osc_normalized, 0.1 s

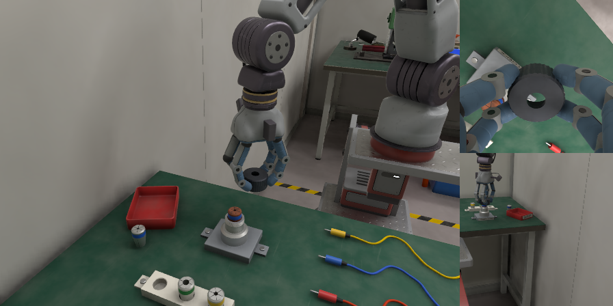R 697 -298 877, 0 0 -100, -69 72 0, 28, tips 20 -22 145, 18 22 146, -18 24 146, -18 -24 146. Base. Camera 1199 -150 1213, -82 -33 -48, -38 93 1

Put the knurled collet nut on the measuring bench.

[-0.037, 0.000, -0.119, -0.001, -0.004, -0.009, 0.79, 0.000, 0.000, 0.000, 0.000, 0.000, 0.000, 0.000, 0.006, 0.006, 0.000, 0.000, 0.000, 0.000, 0.000, 0.000]
